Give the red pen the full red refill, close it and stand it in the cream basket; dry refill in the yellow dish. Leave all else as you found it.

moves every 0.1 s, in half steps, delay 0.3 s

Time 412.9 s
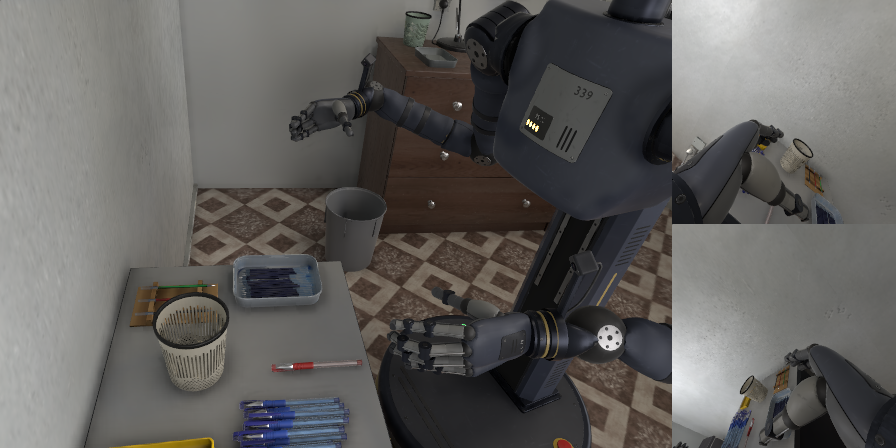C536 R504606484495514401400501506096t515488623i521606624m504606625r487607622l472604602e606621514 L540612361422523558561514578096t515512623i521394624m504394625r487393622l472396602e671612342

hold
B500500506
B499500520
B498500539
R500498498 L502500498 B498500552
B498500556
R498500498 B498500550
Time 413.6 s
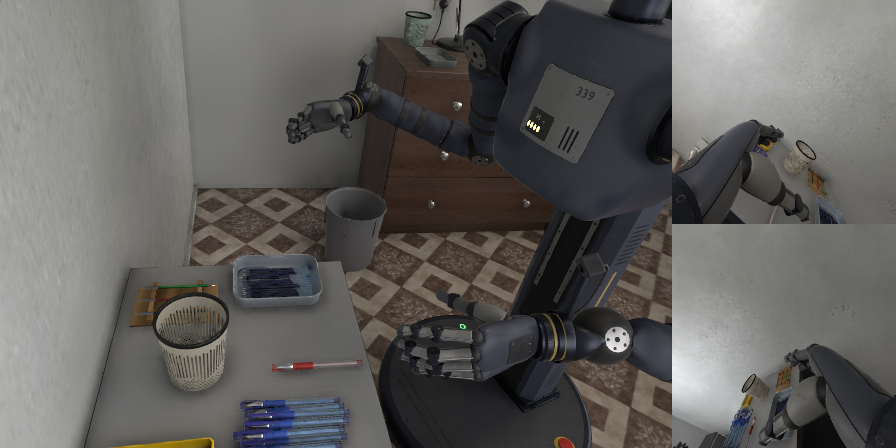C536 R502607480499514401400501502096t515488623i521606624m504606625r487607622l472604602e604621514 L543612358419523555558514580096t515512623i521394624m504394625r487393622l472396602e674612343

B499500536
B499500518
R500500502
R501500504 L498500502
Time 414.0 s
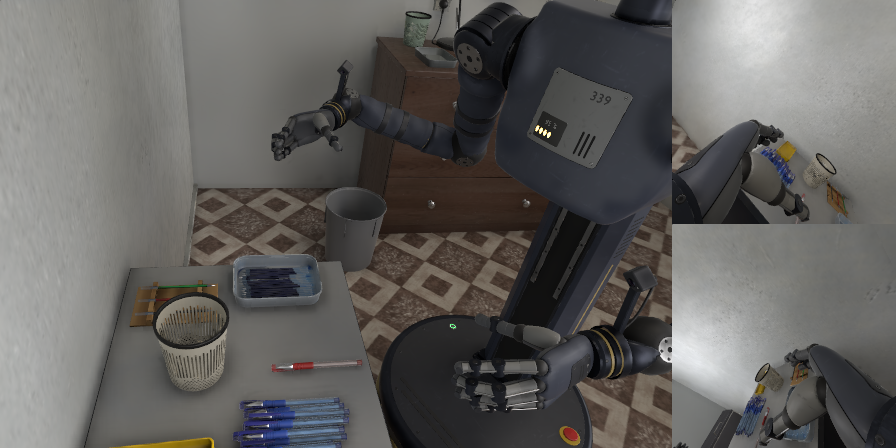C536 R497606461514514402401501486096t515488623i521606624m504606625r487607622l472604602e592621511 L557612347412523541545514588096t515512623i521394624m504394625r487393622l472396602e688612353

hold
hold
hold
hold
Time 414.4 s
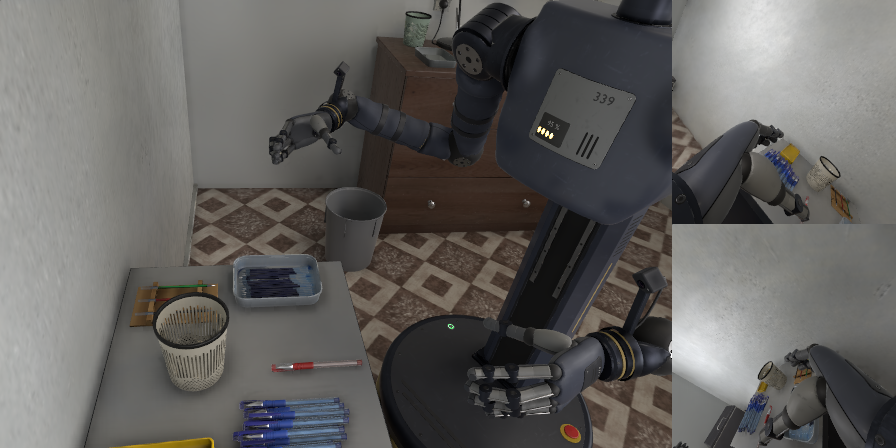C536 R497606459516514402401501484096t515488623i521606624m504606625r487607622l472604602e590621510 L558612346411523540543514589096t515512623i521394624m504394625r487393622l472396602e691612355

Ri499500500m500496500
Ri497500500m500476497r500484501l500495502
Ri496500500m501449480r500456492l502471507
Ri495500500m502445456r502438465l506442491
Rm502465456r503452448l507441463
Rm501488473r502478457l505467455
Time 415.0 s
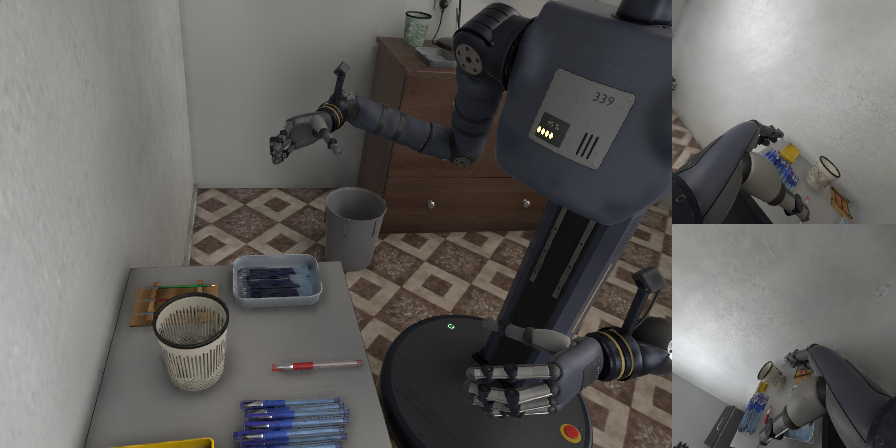C536 R497606459516514402401501484096t515488623i520606624m504599625r487603622l472603603e590621510 L558612346411523540544514589096t515512623i521394624m504394625r487393622l472396602e691612355

Rm501497492l501493466
Rm500499495r500500495l500500489
Rr500500498l501500498
Rr500500498l500500498
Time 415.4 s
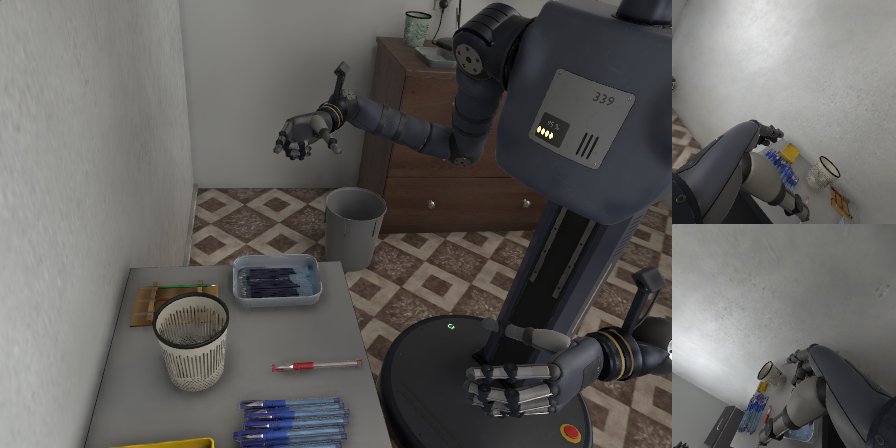C536 R497606459516514402401501484072t515488623i515605624m506545579r490540574l479538574e590621510 L558612346411523540544514589096t515512623i521394624m504394625r487393622l472396602e691612355

Rl500500498
Rr500500498l500500498 Li499500500m500505500r500501500
Li497500500m500529496r500518501l500505503
Rr500501499 Li495500500m501553477r501547490l503533506
Li495500500m502553460r502563461l507560489
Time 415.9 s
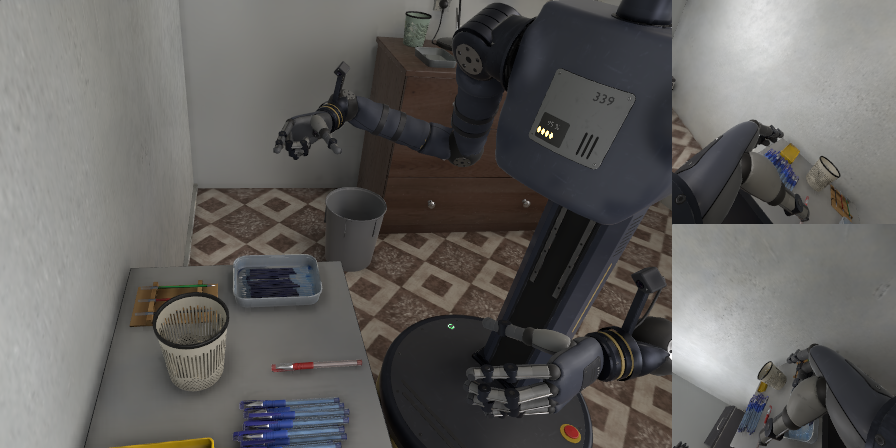C536 R497606459516514402401501484072t515488623i515605624m506544574r490539568l479539561e590621510 L558612346411523540544514589096t515512623i521394624m504394625r487393622l472396602e691612355

Lm502532455r502545450l507558460
Lr501518457l502530454
Lm500501489r501502480l501506472
Lm500500497l500499489
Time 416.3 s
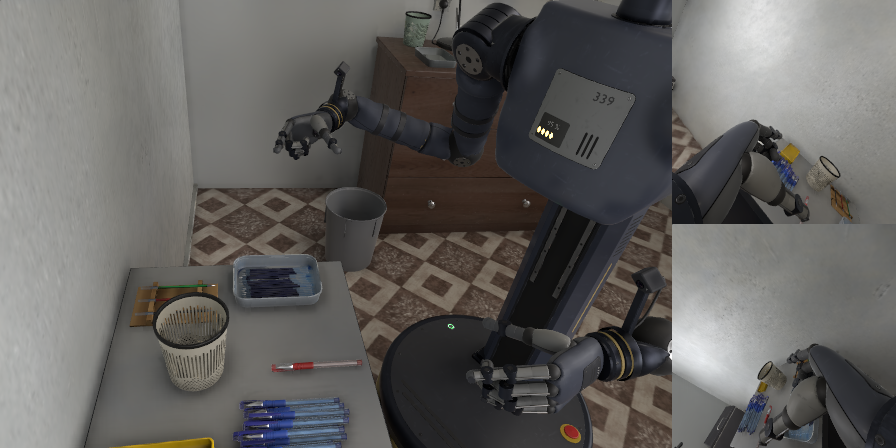C536 R497606459516514402401501484072t515488623i515605624m506544574r490540566l479539560e590621510 L558612346411523540544514589077t515512623i516395624m505445604r488441610l476430608e691612355

Lr500500498l501500495
Lr500500498l500499497
Ll501499499
hold
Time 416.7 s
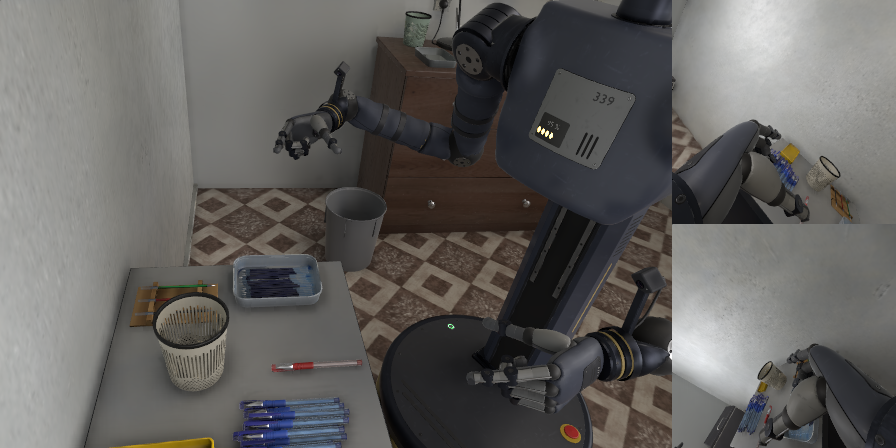C536 R497606459516514402401501484072t515488623i515605624m506544574r490540566l479539560e590621510 L558612346411523540544514589072t515512623i515395624m506456576r490460568l478461563e691612355

hold
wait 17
R501496494499496496500t500504501i500491502 L498502500t500496501i500509502
R501488486498492491500t500512501i500483499 L494506501500498498500t500488501i500517499
R499478473496486487500t500511501i500484497 L488510500500496498500t500489501i500516497
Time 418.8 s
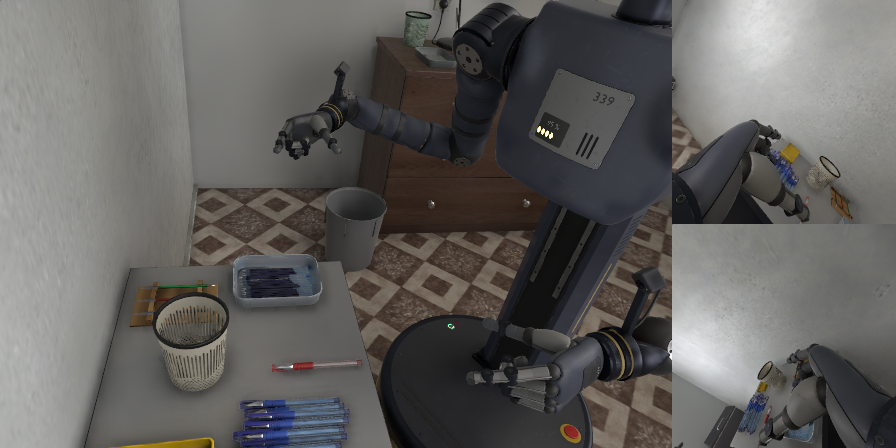C536 R497606459516514402401501484072t515488623i515605624m506544574r490540566l479539560e590621510 L558612346411523540544514589072t515512623i515395624m506456575r490460566l479461560e691612355

R499470463493478480500t500512499i500488490 L484512499501494496500t500488499i500512490
R499464451493472472500t500510494i501488484 L482514499501494496500t500490494i501512484
R499462443494470466500t500512487i501489487 L480514500503494494500t500488487i501511487
R496466436501474464500t500511484i501490492 L476512500503494494500t500489484i501510492
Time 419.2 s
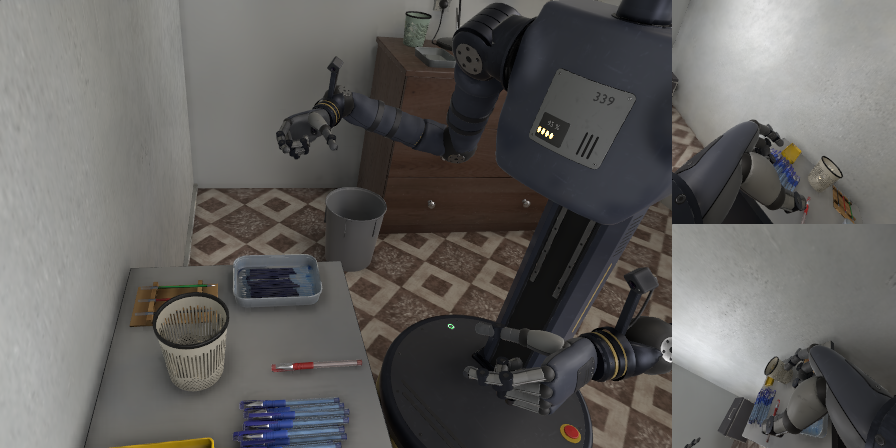C536 R497603455525510404403509476052t515499624i515588622m506544574r490540566l479539560e587620512 L556614346411524538542514590052t515501624i515412622m506456575r490460566l479461560e689613356

R492474431507476463500t501511487i501491498 L474512499503494494500t501489487i501509498
R485484426513482464500t501512494i501495500 L470512498503494493500t501488494i501505500
R478494423521490465500t501510498i500495500 L468510496505494493500t501490498i500505500
R470506419528500471500t500505500i500498500 L466506496507496493500t500495500i500502500m500500499
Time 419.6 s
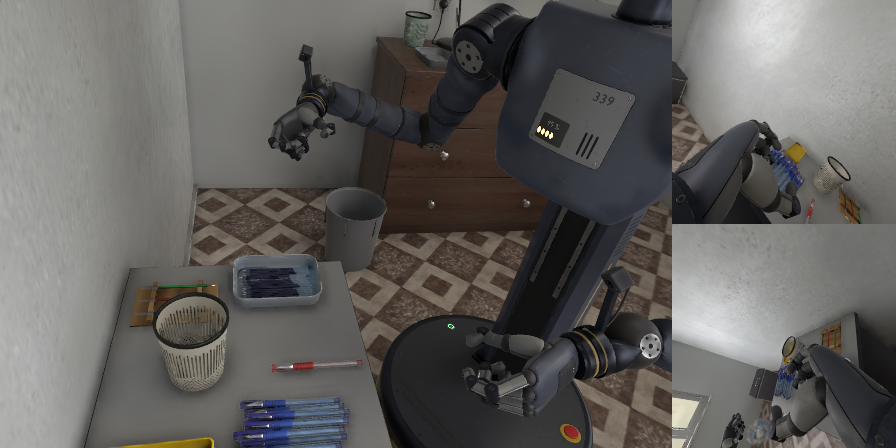C536 R497595442545499411416532457030t516514610i516574608m506544574r490540566l479539560e571617519 L551617346410527534538510592030t516486610i516426608m506456575r490460566l479461560e684618357

R463516418531508477500t500506498i501491497m500500498r500500498l500501498 L466506498508496491500t500494498i501509497m500500497r500500498l500500498
R457524417531514487500t500499500i500498500m501500500r500500499l500501500 L466504498506498489500t500501500i500502500m500501500r500501500l500501500
R450528417529520499500t501501500m500500501e418474470 L468502498506498489500t501499500m500500501r500500501e459508470
R450526419525522509500i500500501m500500501r500500501 L468502496508500491500i500500501r500500501l500500501
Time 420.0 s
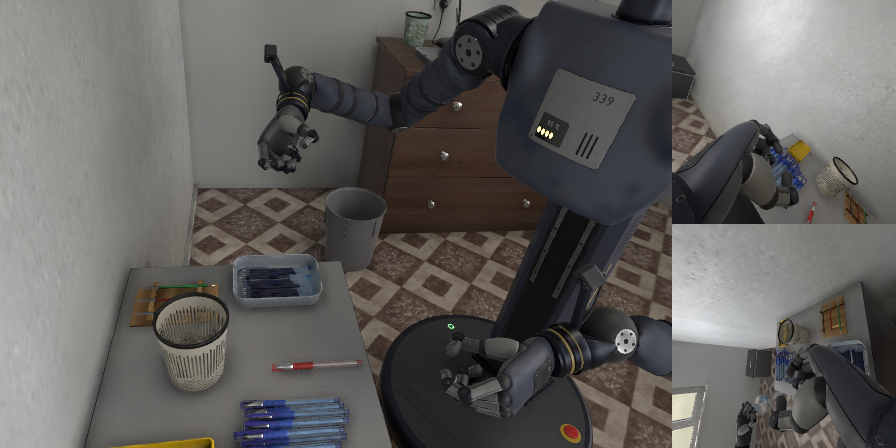C536 R492595425550501414429558460016t517524607i517568608m506544574r490540566l479539560e549609523 L544619345410530532535504594016t517475607i517432608m506456574r490460566l479461560e676622356

R454522422521522518500t501509497i502491496m500500498r500500499l501500498 L470502496508500489500t501491497i502509496m500500498r500499498l500499498
R459518423517518528500t500502500i500501500m499500500r500500501l501499500 L472500499506502489500t500498500i500499500m500501500r500499500l500499500
R464514420514514535500i499503501m500500501 L471500501506502489500i499497501m500500501
R473508416510508543500r500500501 L469502500507504485500m500500501r500500501
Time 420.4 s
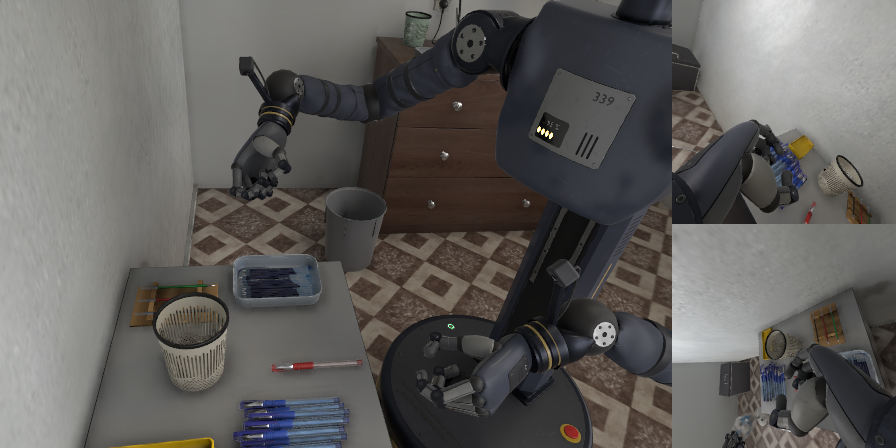C536 R481601407539519410425564481013t517526606i518565607m506543574r490540566l478540560e531603517 L537620345412535533534496594013t517474606i518435607m506456574r490460566l479461560e666624351

R484502410509502550500 L469500500509506485500
R498498404508494556500 L473500501509506485500
R512496403507486562500 L475500501507508483500
R528496404506478564500 L477500502505510483500
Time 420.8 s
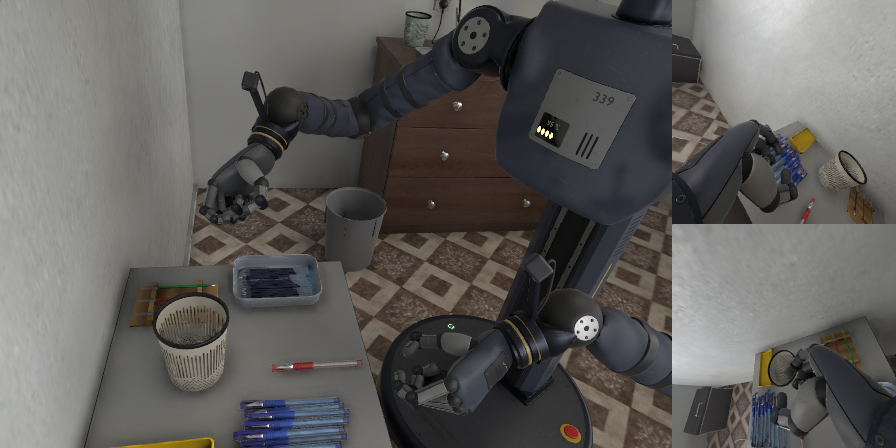C536 R474605390524536410409542493011t517528606i517566608m506543574r490540566l479539560e523606503 L530621345417541537535488593011t517472606i517434608m506457574r490459566l478460560e657625346

R542500408509470563500 L480500500505510485500
R553506414511466563500 L484500501507510485500
R559512422511464561500 L483500503507510483500
R564522431513462559500 L485500503505512483500
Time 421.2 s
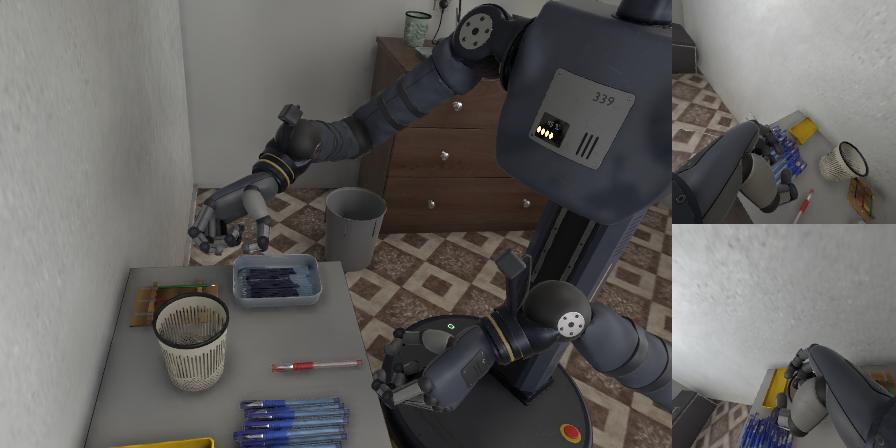C536 R477605369516550415402499481012t517528606i517566608m506543575r490540566l479539560e521611487 L525621346425549544539479590012t517472606i517434608m506457574r490459566l478460560e647623339

R564530441516460558500 L485498503505512483500
R560538452520458555500 L487500502507514483500
R554546461523460553500e459458482 L489498504507516485500e469476470
R544556474525460551500e457452482 L489498502507516485500
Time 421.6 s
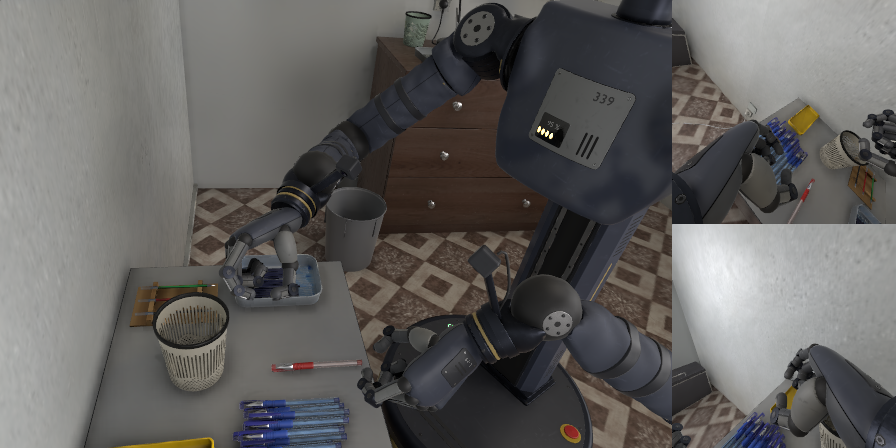C536 R490609354512565425420461454012t517528606i517566608m506543575r490540566l479539560e518610478 L522621347435555552543469585012t517472606i517434608m506457574r490459566l478460560e639620333

R534564484530460548500e459448482 L490498500507514483500
R518568499532464545500e457442482 L491496502509516485500
R504568511533468539500 L491494502508516487500
R492564523535472531500 L492494500508514489500
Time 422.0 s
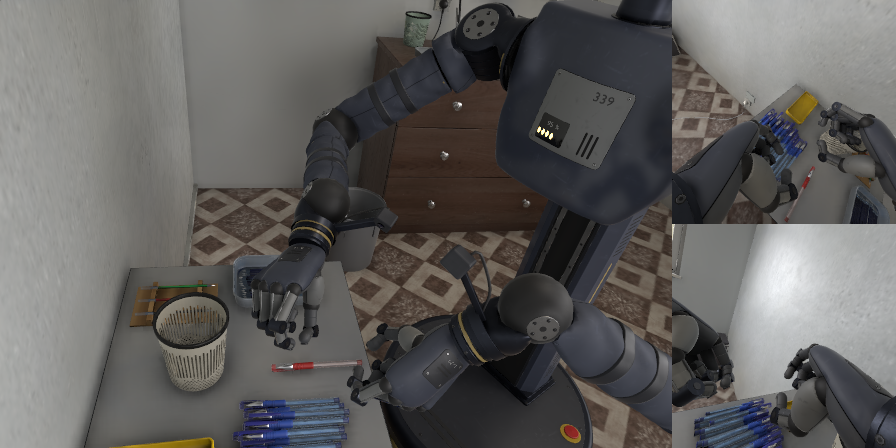C536 R500621347504580441458447426012t517528606i517566608m506543575r490540566l479539560e510603474 L520621347448559562548459578012t517472606i517434608m506457574r490459566l478460560e632615327

R484558530534476523500 L494494501510514492500
R479552537534478516500 L494494501509512494500
R479542539531482510500 L494494501507510495500
R481530535526486505500 L496494499505506497500
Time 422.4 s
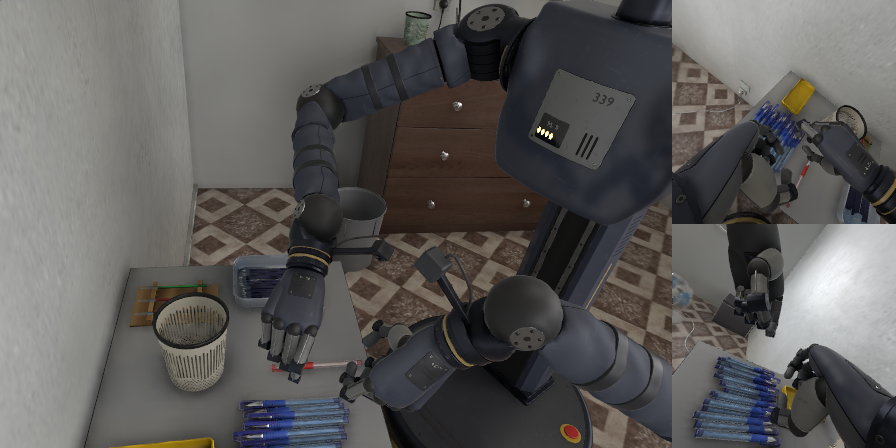C536 R500636351491592463490462408012t517528606i517566608m506543575r490540566l479539560e502590470 L519620348461559571552450569012t517472606i517434608m506457574r490459566l478460560e626611324

R488522532520488500500 L498494500505506497500
R493514529517488495500 L496494499506506499500
R493508527515490495500 L496496501506506499500
R493506525513490494500 L496496501505504497500
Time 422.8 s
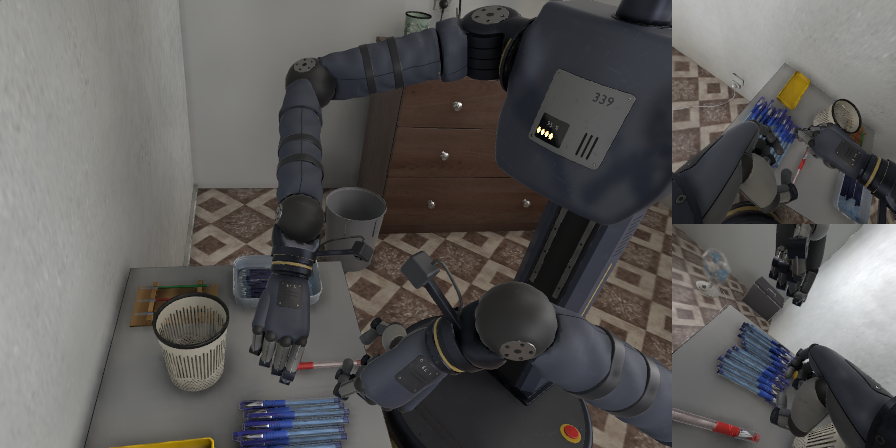C536 R495645359488597481505481402012t517528606i517566608m506543575r490540566l479539560e496577467 L518619348468556576554445563012t517472606i517434608m506457574r490459566l478460560e623609323

R495510526514490492500 L496496499505504497500
R495508526514492492500 L498496500504504499500
R498508524513492494500e498492498 L498498500502504500500
R497506516509494496500
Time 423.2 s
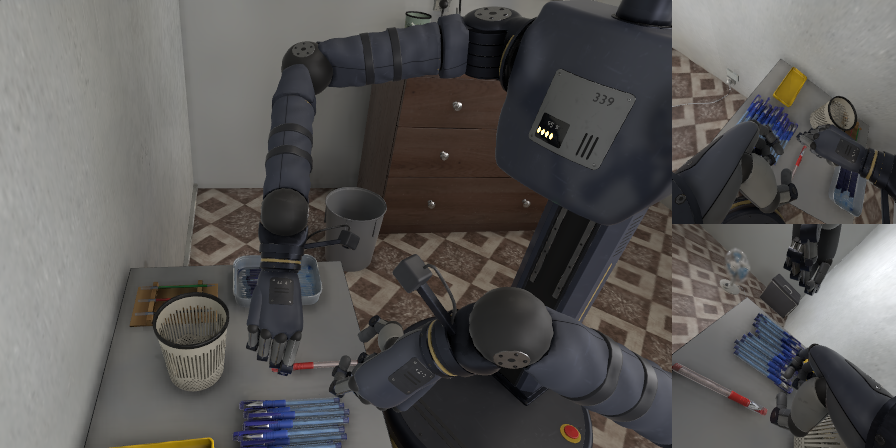C536 R494647366493599491512492401012t517528606i517566608m506543575r490540566l479539560e494570466 L517618349472553580556441558012t517472606i517434608m506457574r490459566l478460560e621608322

R498502510505496497500 L500500500500500500500
hold
R500500502
hold
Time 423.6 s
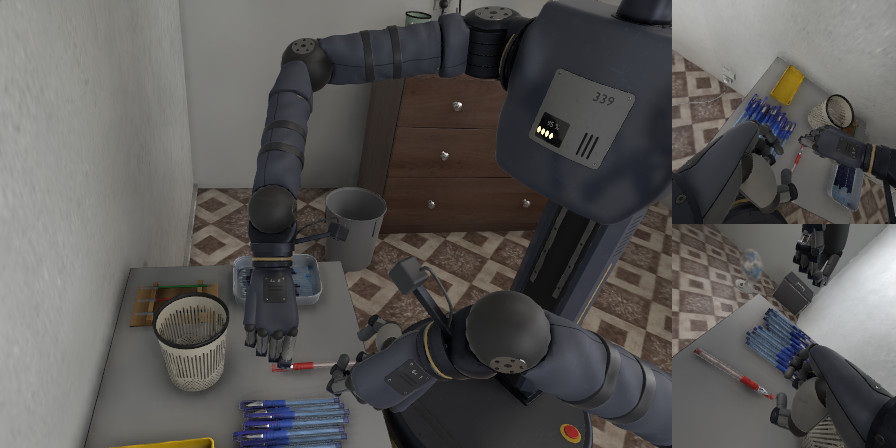C536 R493649370498600499517499401012t517528606i517566608m506543575r490540566l479539560e494568466 L517618349474552581557440556012t517472606i517434608m506457574r490459566l478460560e619608322

hold
R500506500
R500514500
R500526500
R500534502
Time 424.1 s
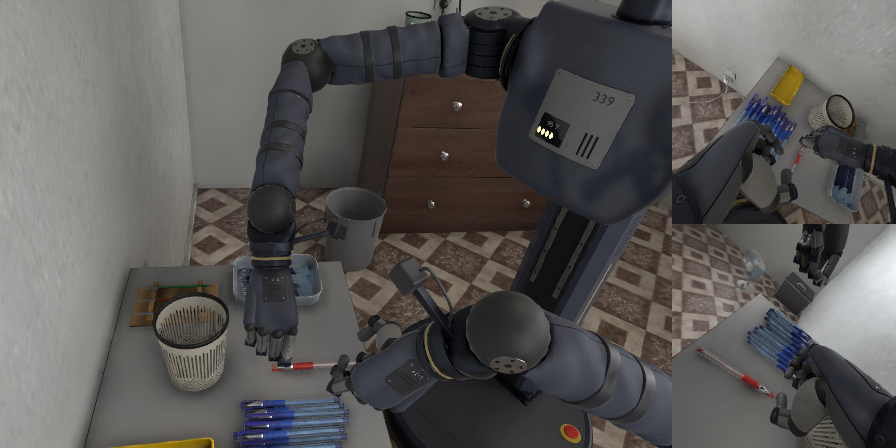C536 R493649371498600499517499402012t517528606i517566608m506543575r490540566l479539560e494568466 L517618349474552581557440556012t517472606i517434608m506457574r490459566l478460560e620608322

R500536502
R500534502
R500528500
R500526500
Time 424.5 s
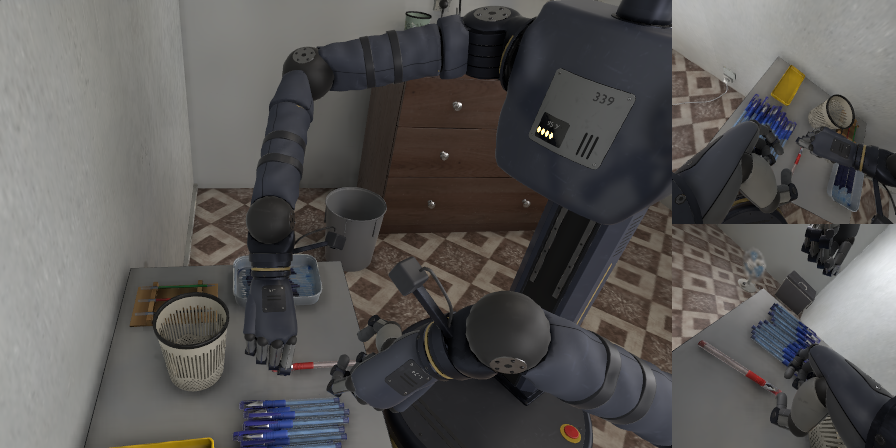C536 R493655371498600499517500402012t517528606i517566608m506543575r490540566l479539560e495572466 L517618349474552581557440556012t517472606i517434608m506457574r490459566l478460560e620608322

R500522498
R500518500
R500512500
R500508502
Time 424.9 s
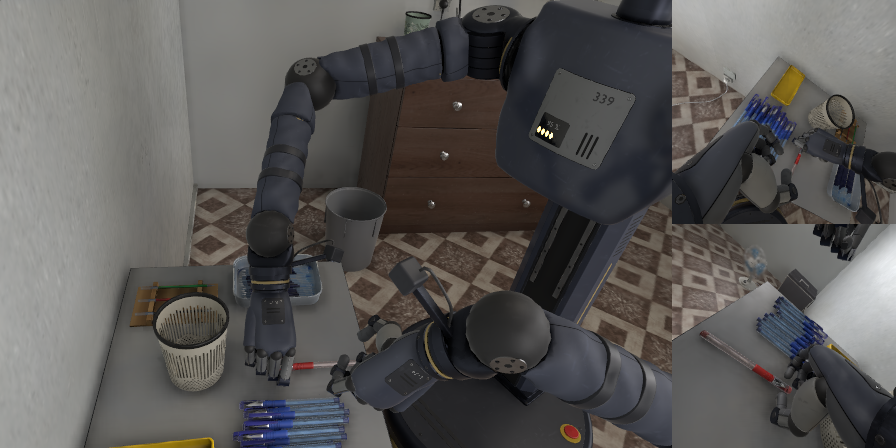C536 R493662371498600499517500402012t517528606i517566608m506543575r490540566l479539560e496576464 L517618349474552581557440556012t517472606i517434608m506457574r490459566l478460560e620608322

R500508502502500500500
hold
Ri500501501
hold
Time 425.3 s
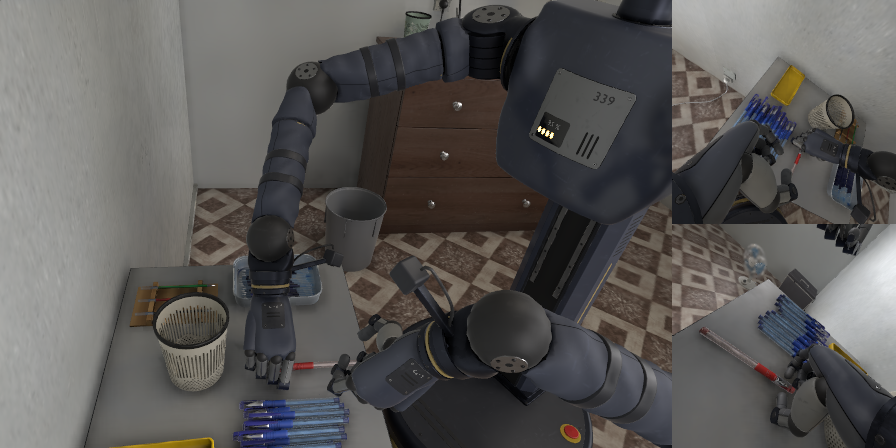C536 R493663371498600499517499402011t517528606i517566607m506543575r490540566l479539560e497578464 L517618349474552581557440556012t517472606i517434608m506457574r490459566l478460560e620608322

Ri500501502
R502502502e497490495
R502496502t500499501i499501502e496488499
hold
R500498502
hold
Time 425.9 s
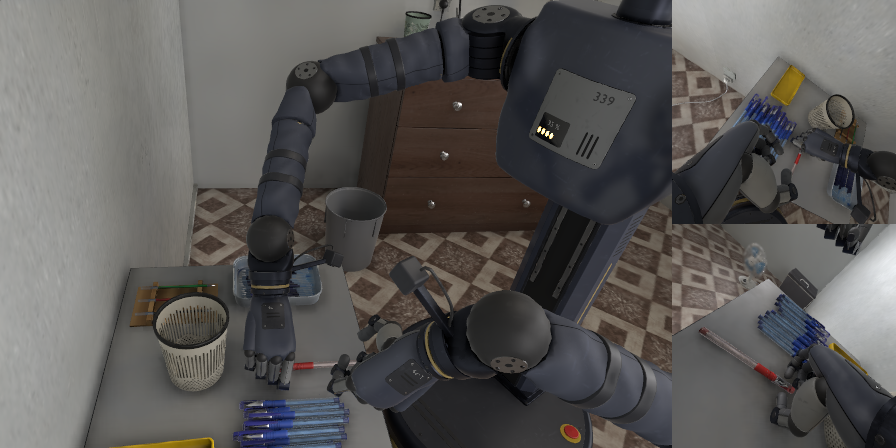C536 R493663371498600499517500401011t517528606i518566607m506543575r490540566l479539560e496577463 L517618349474552581557440556012t517472606i517434608m506457574r490459566l478460560e620608322

Rt500501500
Rt500505499i501495499
Ri501494499
Ri501494499
Rt500502500i500494500
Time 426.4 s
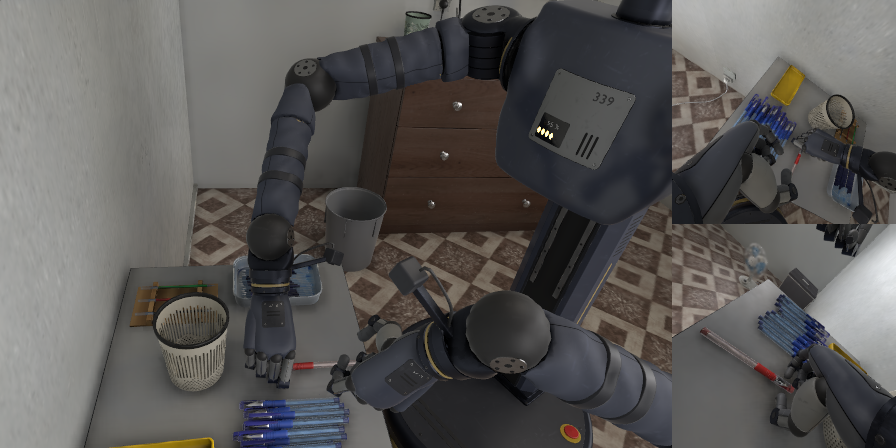C536 R493662371498600500517500402013t517527607i517566609m506543575r490540566l479539560e496576463 L517618349474552581557440556012t517472606i517434608m506457574r490459566l478460560e620608322

Ri500495500
Rt500502500i501495500
Rt500503500i501494500
Rt500500499i500499499
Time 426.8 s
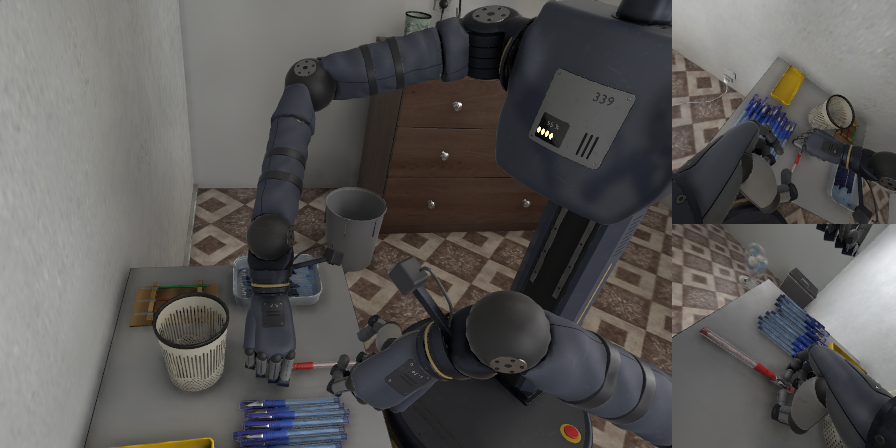C536 R493662371498600500517500402004t517532606i518560608m506543574r490540566l479539560e496576463 L517618349474552581557440556012t517472606i517434608m506457574r490459566l478460560e620608322

Rt500502498i500497497m500500498r500500498l500501498
Rt501503498m500500497r500500497l500500497
Rt501504498i501496498m500500497r500500497
Rm500500497r500500497l501500497
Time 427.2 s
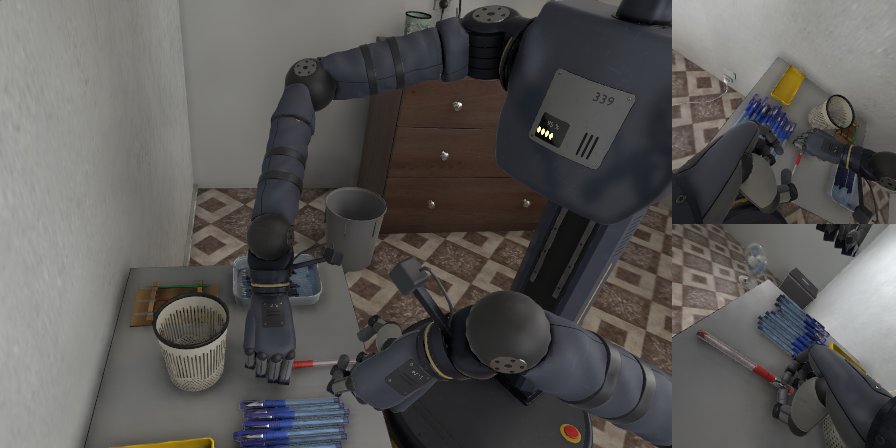C536 R493662371498600500517500402001t517533607i519556609m506543574r490540566l479539560e496576463 L517618349474552581557440556012t517472606i517434608m506457574r490459566l478460560e620608322

Rt500503499m500500497r500500497
Rm500500497r500500497l501501498
Rm500500497r500500497l500500498
hold
